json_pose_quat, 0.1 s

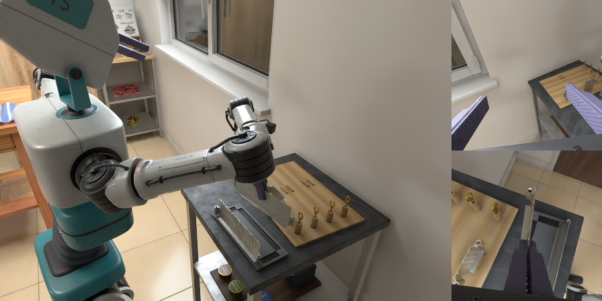R 449 -315 149, 2 -42 -91, -100 -5 1, 3. L 376 251 464, 78 -46 -42, -51 -86 -1, 128. Base. Camera -84 -820 719, 53 68 -50, 79 -61 0
{"right": {"position": [0.449, -0.315, 0.149], "rotation": [0.152, 0.709, -0.671, 0.156], "gripper": 0.003}, "left": {"position": [0.376, 0.251, 0.464], "rotation": [0.139, 0.810, -0.227, 0.522], "gripper": 0.128}, "base": [0.000, 0.000, 0.000]}

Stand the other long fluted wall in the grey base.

{"right": {"position": [0.443, -0.310, 0.115], "rotation": [0.164, 0.657, -0.722, 0.144], "gripper": 0.000}}
